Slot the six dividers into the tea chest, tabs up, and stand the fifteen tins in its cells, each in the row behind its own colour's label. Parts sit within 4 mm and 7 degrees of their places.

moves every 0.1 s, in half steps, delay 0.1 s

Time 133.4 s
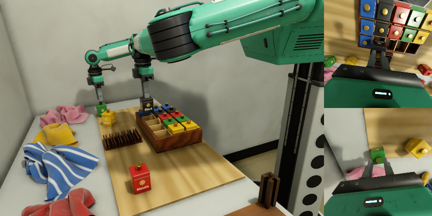C521 R416583504500600500548500412032e505511530 L481567456500600500537500407015e510504368

hold
hold
hold
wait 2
R505494496 L502496497
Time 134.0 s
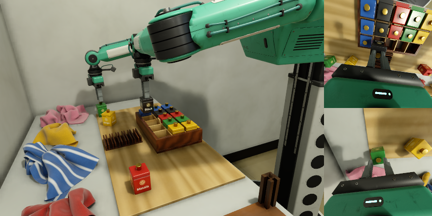C521 R416583504500600500548500412032e505511529 L481567456500600500537500407015e510504368

R506494494
hold
L504498498
hold
hold
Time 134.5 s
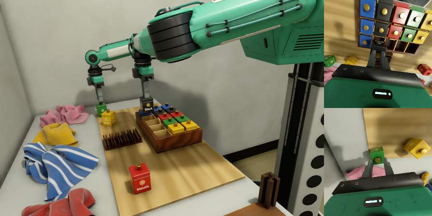C521 R416583503500600500548500412032e505511530 L481567455500600500537500407015e510504368

R504504498
R502516497 L506500499
R502522497 L507508500e500500504
R502520497 L506520499
R504514498 L503532499
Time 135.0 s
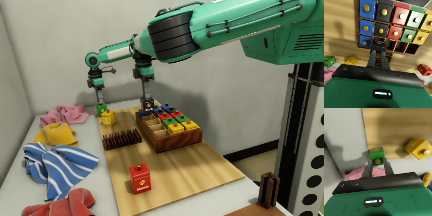C521 R416586503500600500548500412032e505513528 L481568455500600500537500407015e510504368

R506508499500500500468 L503540499
R506502499 L503542499
L502544497
L501544498
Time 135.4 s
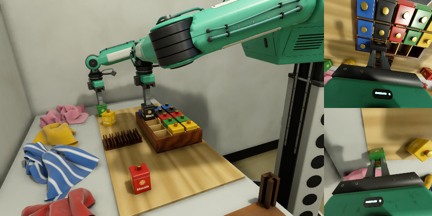C521 R416588503500600500548500412016e505513526 L482577456500600499537499407015e512510369

L501540498
L503530499
R504498498 L503520499500502500517
R504478498 L501512498
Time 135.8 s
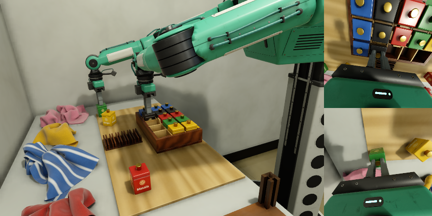C521 R416588503500600500548500412015e505513526 L482585456500600499537500407017e513514370

R504450498 L501504498500500500500
R505418496e497460527
R508400495 Le498496503
R522406481
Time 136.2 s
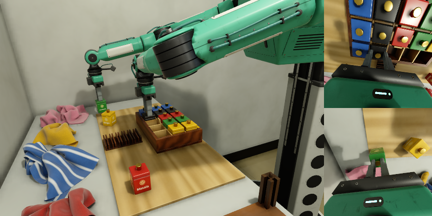C521 R416577503500600500548500412015e505507533 L482587456500600499537499407032e513514370

R541428462500502500500 L502496497
R561458442 L502482497
R574480429500502500500 L502464494
R584492421500504500500 L503466476
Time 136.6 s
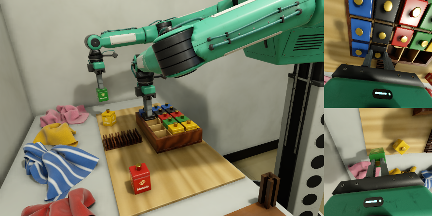C521 R423565496499600500547500412015e507504540 L482585455500600499537499407032e512513370

R585496419498504499500 L502482452
R584498416498504499500 L500494422e509490430
R584498416e500512493 L500498400e515490413
R584498416501504498500e497510486 L501498387e524492404
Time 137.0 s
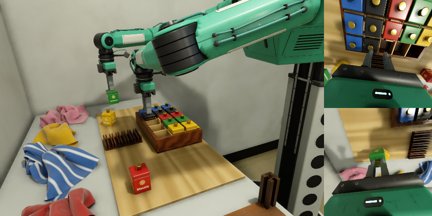C521 R443564478499600500544500410015e510508544 L481581444500600499537500407032e514509355

R584500416e496514481 L502500385e528492404
R586500417498504499500e495516475 L501498387e533490407
R584498421498504499500 L501498387500498500500e538490410
R583498422500504500500 L501498387e542492415
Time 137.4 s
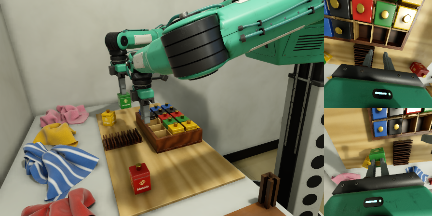C521 R460564461499600500542500409015e509511541 L481581419500600500537500407032e521507335

R582498420500504500500 L501500387e544488419
R582498420 L501500387e547486423
R583498422500504500500 L500498388e548486429
R576498430 L499498390e553490432
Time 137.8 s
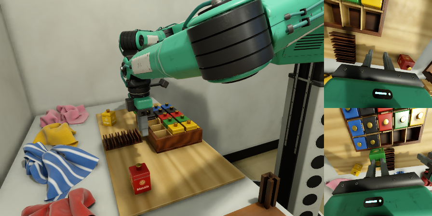C521 R478564444499600500540500408015e507515532 L482581395500600500538500407032e532504317

R566498438498502499500 L501498391e553490439
R553502451498502499500 L501500401e547488449
R541504465 L502498416e541488458
R526506478 L500500433e531492470
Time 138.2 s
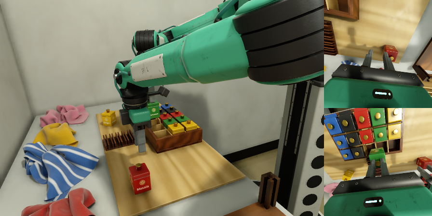C521 R491565432499600500538500407015e506517524 L482581373500600500537500407032e543502305

R514506490 L501504451500498500500
R507506497 L501508469
L501506487
R502500504 L501504498
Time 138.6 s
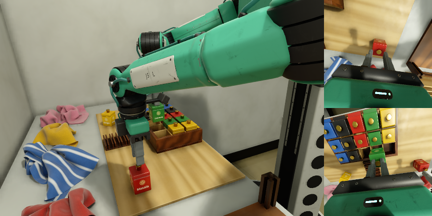C521 R493566429500600500538500407015e506518522 L482582364500600500538500408032e546501302

R502500504 L502504501
hold
R502498501
hold
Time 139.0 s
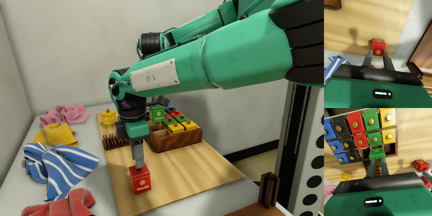C521 R493566429500600500538500407015e506518522 L482584363500600500538500408032e547502302

hold
R502498501500502500500
hold
R502498501500500500500
L501498506
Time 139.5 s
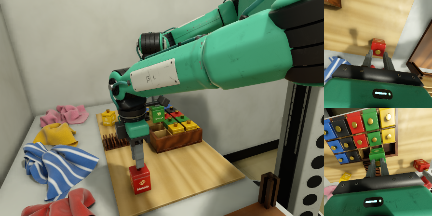C521 R493566429500600500537500407015e506519522 L482584363500600500538500408032e547502302

hold
R502498504
hold
hold
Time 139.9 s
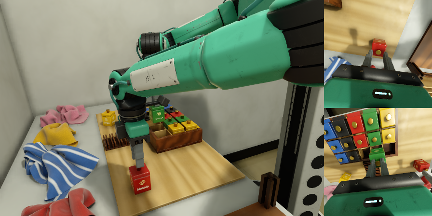C521 R493566429500600500537500407015e506519522 L481584363500600500538500408032e546502302

R501508503 L500508500
R501520503 L501518498
R501534503 L500522500
R501542503 L502518501
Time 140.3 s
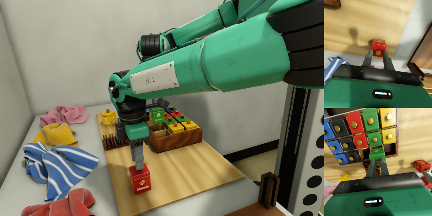C521 R493569429500600500537500407015e507520522 L481586363500600500538500408032e546503303

R501546503 L502512501
R501544503 L502506501500500500468
R503544502
R503542502 L502500504
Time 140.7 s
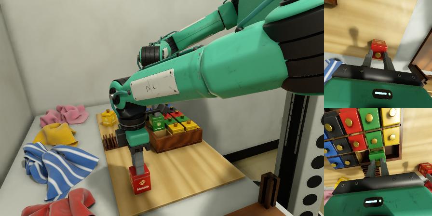C521 R493579429500600500537500407015e509525522 L481589363500600500538500408016e546504303

R502532501
R502520501500500500517
R501508503
R501502503 L502494501
